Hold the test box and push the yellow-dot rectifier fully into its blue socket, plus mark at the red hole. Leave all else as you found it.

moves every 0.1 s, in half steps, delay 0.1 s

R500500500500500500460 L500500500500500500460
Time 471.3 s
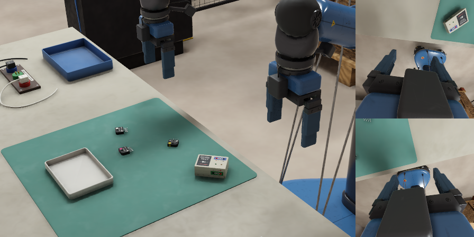C531 R480663587500600500453500588094e540613638 L545651489500600500453500588094e598617544

R501496492500496500460 L495496503501500504460
R505490483500492500460 L486490510504500511460
R507486473500486500460 L477486516508498515460
R508484465500482500467 L470482519511498522460
R507480457500478500500 L466480523512498526461
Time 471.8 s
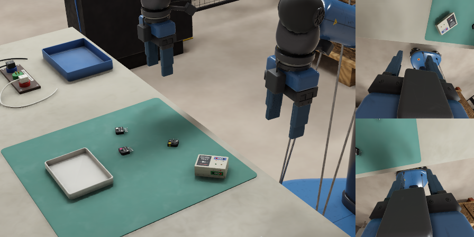C531 R481661581500600500444500583047e539611634 L541648492488599505453490587051e599617544

R510478449500474500500 L461478528512498528500
R511474445500474500500 L457474529516498529500
R511474445500474500500 L456472531518496529500
R509476445500472500500 L458470532522496524500
R511476445498472500500 L460472534528496517500
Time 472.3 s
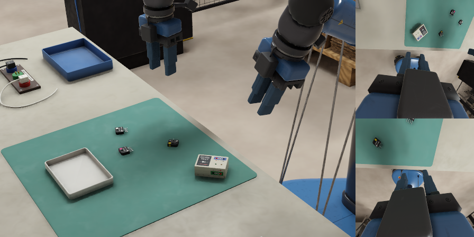C531 R483654566500600501425500566043e536605624 L529641500463591520456464582024e600617544

R511474445498472500500 L460472532530496513500
R509474445500472500500 L462472532533498509500
R509474445500472500500 L464472533535498508500
R509474445500472500500 L464472533535498508500
R511474445500472500500 L465472531533498507500
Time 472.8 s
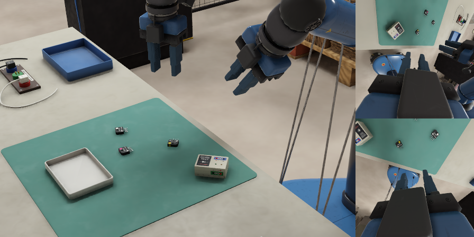C531 R486647550500600500410500543043e534595613 L518634510455577546458437565024e596614539

R511476447498474500500 L465470531531496507500
R510478453498476500500 L469474529529496507500
R508480461500480500500 L471476526527498508500
R507484469500484500500 L477480518521498506500
R504488476500488500500 L484486514516500503500
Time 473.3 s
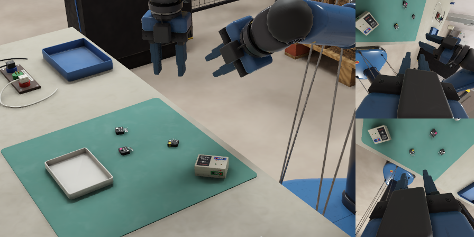C531 R488642538500600500403500523043e533583604 L510627517449560562461420545024e593611537

R503492484500492502500 L490490511510500504500
hold
R502500500498500500500 L500498502
hold
hold
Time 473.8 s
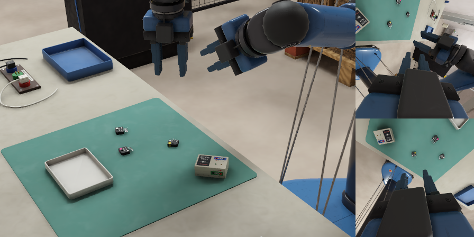C531 R489641536500600500402500519043e533581603 L509626518449556565462417541024e592611536

R500502500 L500504500
R500512500e498510498 L500514500e500514500
R500526500e498526498 L500526500e500528500
R500538500e500536500 L500538500e500538500
R500546500e500538500 L500546500e500540500
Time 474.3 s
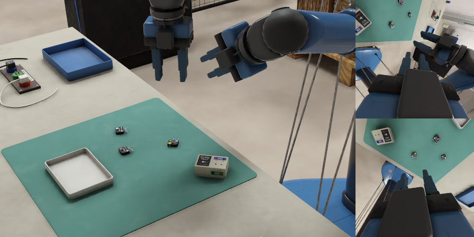C531 R489647536500600500402500520043e533586603 L508631518449556565462417541024e592616537

R500546500e500538500 L500546500e502540500
R500540500e500538500 L500540500e500538500
R500538502e500538500 L502538500e500540500
R500538502e500538500 L502538500e500540500
R502536500e500538500 L502536500e500538500
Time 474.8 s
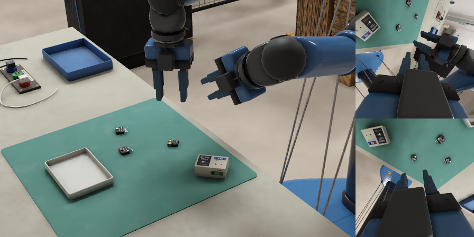C531 R488659536500600500402500520043e533597603 L509644518449556565462417541024e592627537

R500536500e500536498 L500536500e500538500
R500538500e500538500 L500536500e500538500
R500536500e500538500 L500536500e498538500
R502536500e500538500 L500536500e500538500
R502536500e500538500 L500536502e500538500
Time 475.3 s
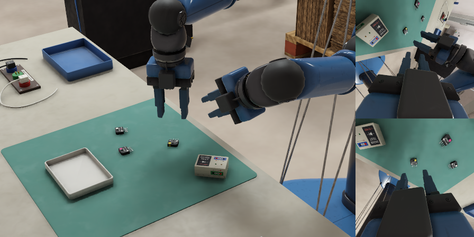C531 R489669536500600500402500520043e533608603 L508654518449556565462417541024e592638537

R500536502e500538500 L500538502e500538500
R500534502e500538500 L500534500e500538500
R500526500e500538500 L502526500e498536498
R500514500e500526498 L502512500e498526498
L500502500
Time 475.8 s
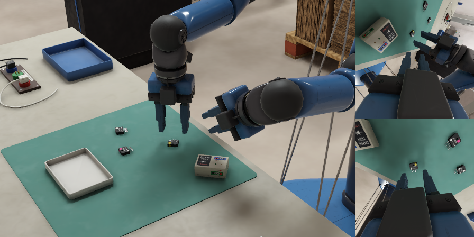C531 R488678536500600500402500520043e533618603 L509662518449556565462417541024e592647537

hold
hold
hold
hold
R502510500
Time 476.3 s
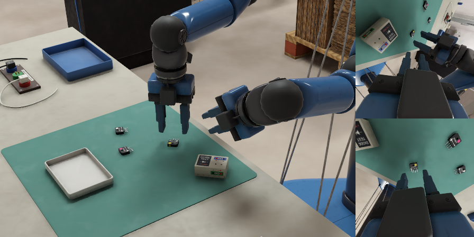C531 R488677536500600500402500520043e533618603 L508662518449556565462417541024e592647536

R502520500
R502524500502500500500
R502520500
R502518500
R500514500
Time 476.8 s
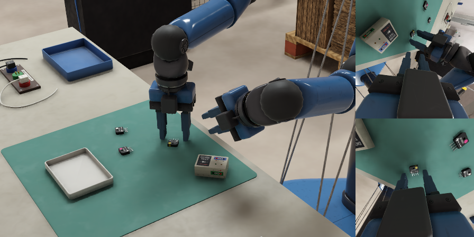C531 R489683536500600501402500520043e533617602 L508662518449556565462417541024e592647536

hold
R500500500
R500500500500500500460
R500500500500500500460
R500500500500500500460
hold
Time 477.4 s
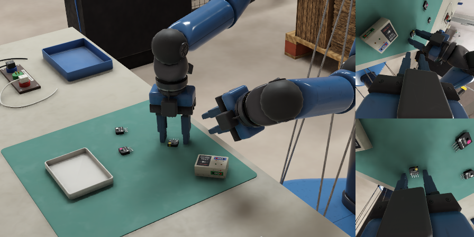C531 R489684536500600501402500520043e532616602 L508662518449556565462417541024e592647536

R500500500500500500472
hold
hold
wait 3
R500496502 L500496500
R500484502e502492502 L500486500e500486500
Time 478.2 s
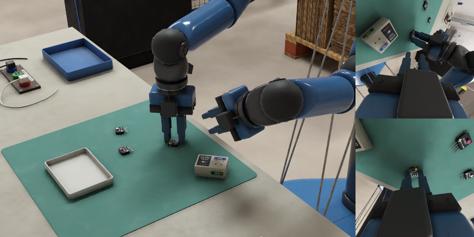C531 R489684536500600501402500520022e532616602 L509662518449556565462417541024e592647536

R500470500e502472502 L500470500e500470500
R502456500e500464502 L502456502e500460500
R502450500e502464502 L502448502e498458500
R502454500e500464502 L502454500e498460500
R500462500e500464502 L500462500e500462500
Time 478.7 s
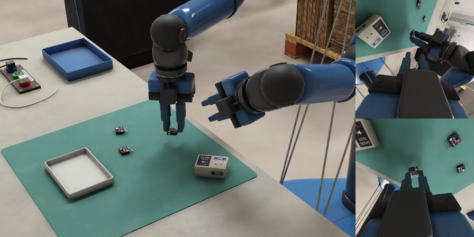C531 R489674536500600500402500520022e533607602 L509651518449556565462417541024e592637536

R500464500e500464502 L500464500e500462500
R500464500e500462502 L500464500e500462500
R500462500e500462502 L500462500e500462500
R500462500e500464502 L500464502e500462500
R500464500e500464502 L500464502e500462500
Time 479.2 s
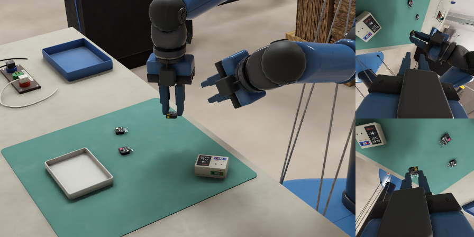C531 R489663536500600501402500520022e533597602 L508641518449556565462417541024e592627536

R500470502e500464500 L502470500e502464502
R500480500e500466500 L500480500e502468502
Re500482500 L500494500e502484502
Le500496500
R500500500
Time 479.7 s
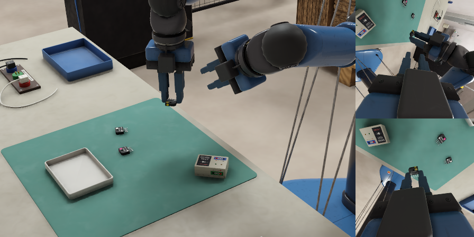C531 R489658536500600501402500520022e532590602 L509636518449556565462417541024e592621537

hold
hold
R502496498496494499500 L500500502502500500500
R505494497492488497500 L497504504
R507494495488482496500 L495506503502498502500
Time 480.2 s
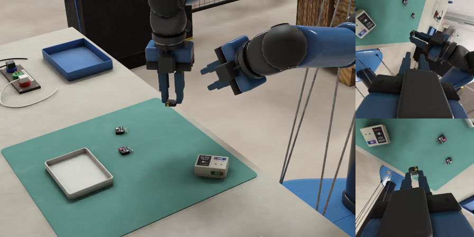C531 R489658535501600499401501516022e533592603 L508636518449556565462417540024e592621536

R507494493487476496500 L495508505504498503500
R509492493487472494500 L495508505
R510490491485470493500 L495510505504500501500
R510490491483470493500 L495510505504500503500
R511492492485470493500 L495510503504498503500
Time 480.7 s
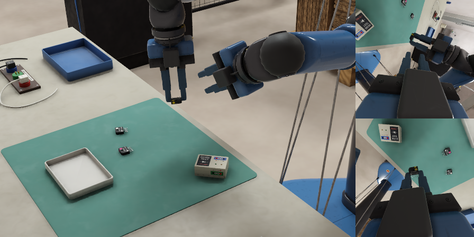C531 R491656533508599486401506491022e533597607 L507639519447553567463415538024e592621537

R511490492485470493500 L495512505504498503500
R511490492483470493500 L495510505504498503500
R511490494483470493500 L493510505504500503500
R511490494485470493500 L493510505504500503500
R511490492485470493500 L495508503504498503500
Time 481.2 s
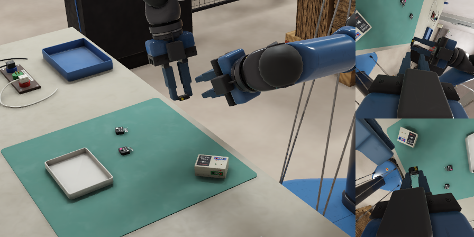C531 R494653531518595476407508464022e532599609 L505642520445549568465413534024e593622538

R511490492485470493500 L497508504
R511490494485474493500 L497506504502500500500
R509492495487478494500 L495506503504500503500
R507494497490482496500 L496504501
R507494497494486497500 L498504502
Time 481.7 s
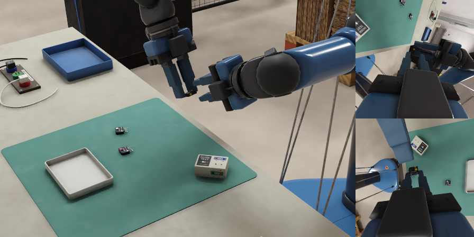C531 R497651529531590469420507440022e529597610 L504644521444546569466411531024e593622538

R504496499496492497500
hold
hold
hold
hold
L495504507500498498500
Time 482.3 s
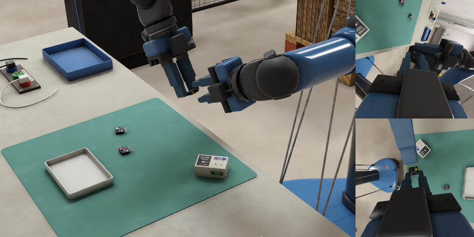C531 R498650529534589469425506434022e528596609 L504645522444546569466411531024e593622538

L490510514
L487510518500498498500
L487510518
L490508514
L490506511
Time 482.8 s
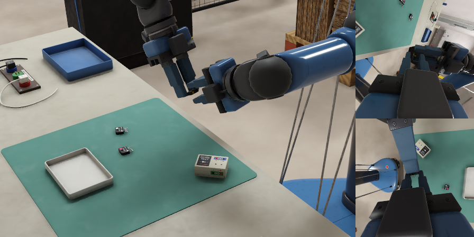C531 R498650529534589469425506435022e528596609 L501647526444546568464412531024e592623540

hold
hold
L502500500500500500477
hold
hold
L500498500
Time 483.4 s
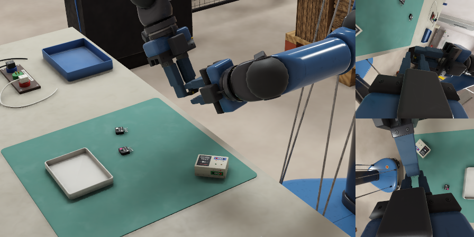C531 R498650529534589469425506435022e528596609 L500648527443546568464412531011e592623541

hold
hold
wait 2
R500498500500500502513
hold
R500500502500500500500
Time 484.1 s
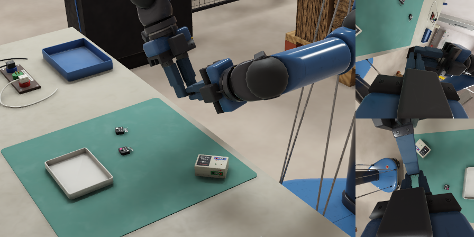C531 R498650529534589469425506435022e528596609 L500648526443546568465412531006e592623541

hold
hold
hold
R500494502 L505496495500498500500
R497486504 L515488482500496498500
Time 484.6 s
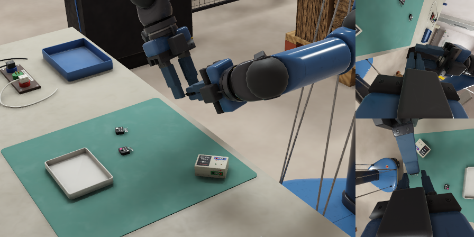C531 R498650529534589469425506435035e528596609 L500648526443546568464412530006e592623541

R493480507 L518488477501490494500
R490474509498502500500 L513498480502482488500
R495480507498506500540 L509506485503476482500
R499492504496510499540 L504508488503472480500
R504500499492514499540 L502510490503470480500
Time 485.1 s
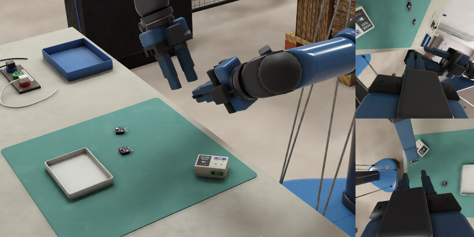C531 R496646531533588467423505436035e528597611 L503647521439551561453415524006e595624542

R509508495492516499540 L502510490503470480500
R511514494492516499540 L502510490503470480500
R513518492490516498528 L504510490505470481500
R513518492490518498500 L504510490505470481500
R511518492490518500500 L504510490504470478500
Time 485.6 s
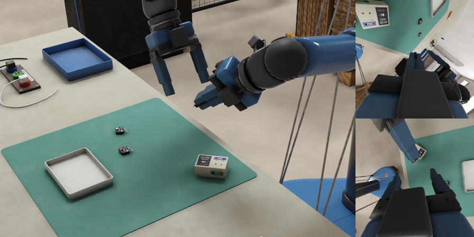C531 R498648529529585456415502448086e532606616 L504650518435561545433426504006e599628546

R511518494490518500500 L504510490504470478500
R513518494492518499500 L504510490503470480500
R511518492492518499500 L506508491503470480500
R511518492490516498500 L506508491503470480500
R511518494490516498500 L506510491504470478500
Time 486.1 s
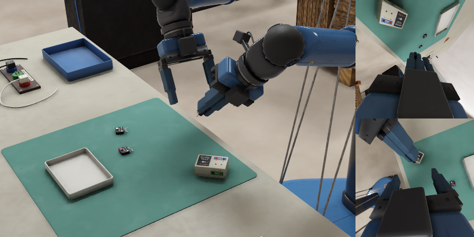C531 R501653527520581445407499464086e539614622 L505653516437573528422441480006e600629550

R511518494490518498500 L505510493504470478500
R511518494490518500500 L505508493503470480500
R511518494490518500500 L506508491503470480500
R511518494492518499500 L506508491503470480500
R511518494492518499500 L507508493504470478500
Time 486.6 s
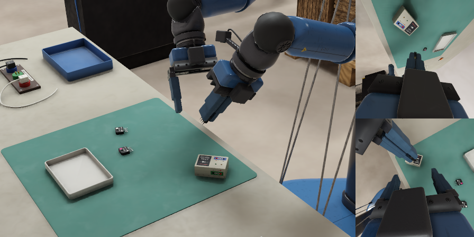C531 R504659525511575435402497480086e546621627 L506656513447584514421458455006e598629551

R511518494490518498500 L507510493506470479500
R511518494490518498500 L507510493505470481500
R511518496490516500500 L507508493503470480500
R511518496490518500500 L507508493504470478500
R511518494492518499500 L509508493504470478500
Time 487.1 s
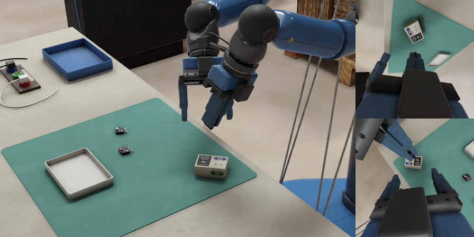C531 R507664523500569428400497497086e552625632 L508658511462592504432475431006e594627551

R511516494492516499500 L509508493503470480500
R509518493490516498500 L509508493503470480500
R509518493490516498500 L507508493503470480500
R509518495492516501500 L509508493504470478500
R507516495494514501500 L509508495506472479500
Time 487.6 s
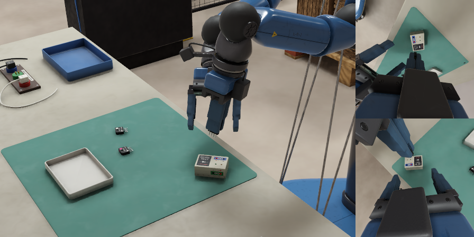C531 R510669522489563423401499514086e557628636 L510661509481598499451489413006e588624550

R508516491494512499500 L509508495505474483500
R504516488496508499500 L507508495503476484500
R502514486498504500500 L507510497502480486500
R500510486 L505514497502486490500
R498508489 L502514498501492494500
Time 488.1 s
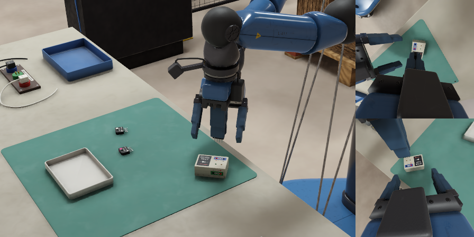C531 R511673519481559422403500523086e559628635 L512663507498600500473499404006e582620547

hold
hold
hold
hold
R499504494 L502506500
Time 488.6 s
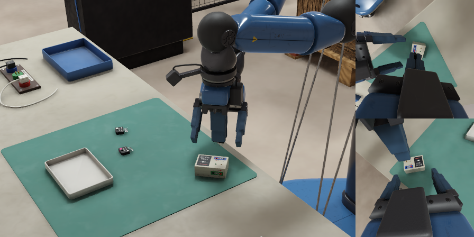C531 R511675517481559422403500523086e558628634 L513665507501600500476500403006e581619547

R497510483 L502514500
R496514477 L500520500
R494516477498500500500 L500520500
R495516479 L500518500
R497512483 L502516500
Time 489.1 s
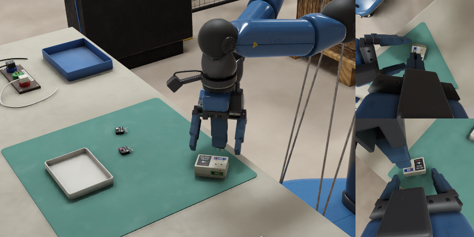C531 R510678513481559421403500523086e556625629 L513669507501600500476500403006e581619547

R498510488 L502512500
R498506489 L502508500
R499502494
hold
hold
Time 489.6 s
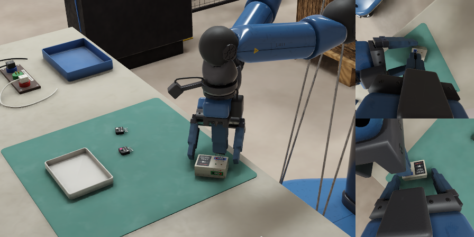C531 R509680509481558421403500523086e554622624 L513672507501600500476500403006e582620547

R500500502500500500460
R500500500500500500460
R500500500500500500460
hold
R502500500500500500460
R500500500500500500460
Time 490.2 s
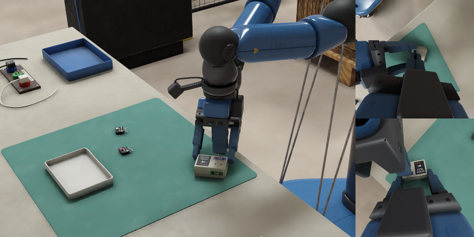C531 R509680509481558421403500523065e554622624 L513672507501600500476500403006e582620547

R500500500500500500490
R500502500500500500490
R500504500502500500490
hold
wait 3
L498502500499498494500
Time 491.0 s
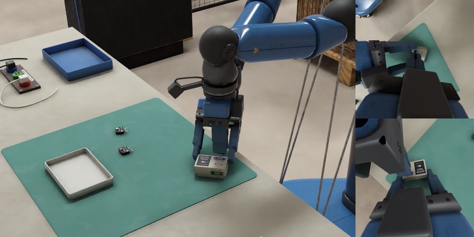C531 R509680509481558421403500523065e554622624 L513672507501600500476500403006e582620547

L498502500496498487500
L498500500496498485500
L500500500498498488500
hold
hold
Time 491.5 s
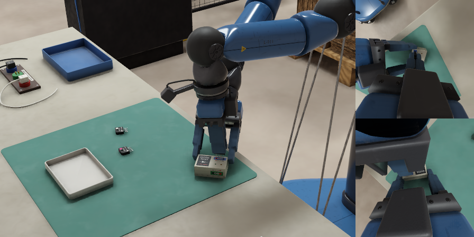C531 R509680509481558421403500523065e554622624 L513673507511599498478500402006e577616546

hold
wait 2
L500502500
L500508498
L500512498
L500510500
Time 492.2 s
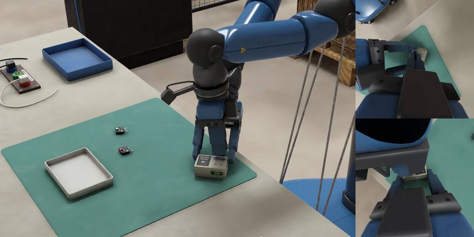C531 R509680509481558421403500523065e554622624 L513674507511599498478500402006e577616546

L500510498500500498500
L500512498
L500514498
L500514498
hold
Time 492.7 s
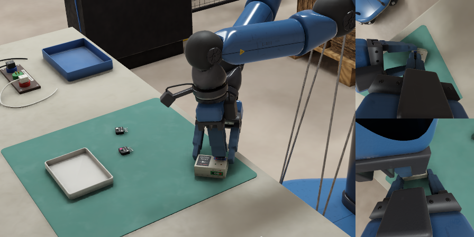C531 R509680509481558421403500523065e554621623 L513675507512599498478501402006e576616546

L500514498
L500516498
hold
L500512498
L500512498
L500514498
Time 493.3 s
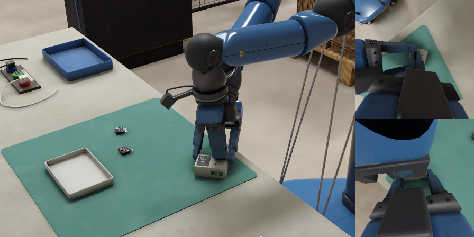C531 R509680509481558421403500523065e554621624 L513676507512599498478501402006e576616546

hold
hold
L500504498
hold
L500500500
L500498500
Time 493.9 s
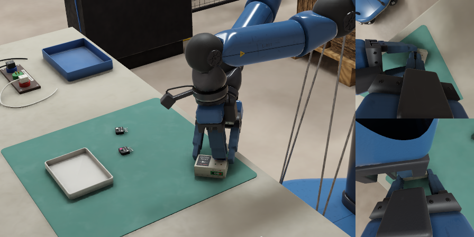C531 R509680509481558421403500523065e554622624 L513676507511599498478501402006e576616546

L500496500
hold
hold
R500500500500500500500 L500500500
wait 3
R500500500500500500523 L500500500500500500518
hold
hold
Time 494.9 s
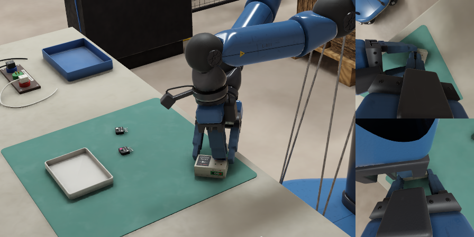C531 R509680509481558421403500523065e554622624 L513676507512599498478501402006e576616546

hold
hold
hold
R501496504 L502494500
R504490515 L502480500
R508484528 L502466500500500500526
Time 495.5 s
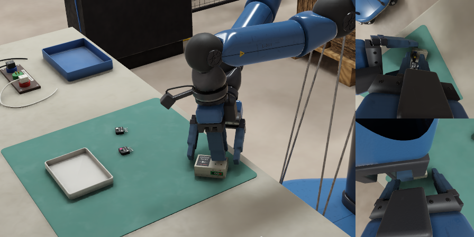C531 R509680509481558421403500523088e554622624 L513675507512599498478501402024e577616546

R510472538 L500456500
R509464544 L500448500
R509462546 L500444500
R509464542 L500450500
R509472532 L500460500
